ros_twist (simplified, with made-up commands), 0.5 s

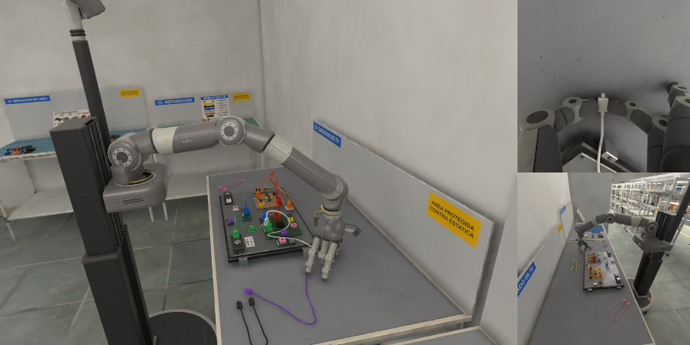R 717 -286 8, -5 -4 -100, -75 -66 6, 11, tips 0 -19 158, 30 106 171, 0 15 160, -30 108 170. Base. Camera 302 -1188 739, 18 92 -36, 98 -21 -6

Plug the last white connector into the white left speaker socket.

twist: {linear: {x: -0.001, y: 0.007, z: 0.028}, angular: {x: -0.01, y: 0.02, z: 0.00}}
gripper: {position: 0.000}
thumb: {thumb_x: 0.000, thumb_y: 0.000, thumb_z: 0.000}
index: {index_x: 0.000, index_y: -0.016, index_z: 0.007}
middle: {middle_x: 0.000, middle_y: 0.000, middle_z: 0.000}
ring: {ring_x: 0.000, ring_y: -0.003, ring_z: 0.002}
cmd_vel: {linear: {x: 0.000, y: 0.000}, angular: {z: 0.000}}
